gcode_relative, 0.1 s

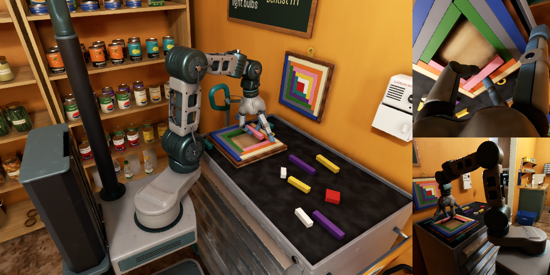R 532 165 1017, 13 -5 -99, 99 5 13, 16, tips 0 -18 157, 119 0 143, 0 17 156, -115 0 145. Base. Camera -34 -585 1567, 35 77 -54, 90 -43 -2

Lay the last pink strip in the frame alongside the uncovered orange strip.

G91 G1 X1.1 Y0.8 Z-3.3 A2.6 B0.3 C0.4 S14.4
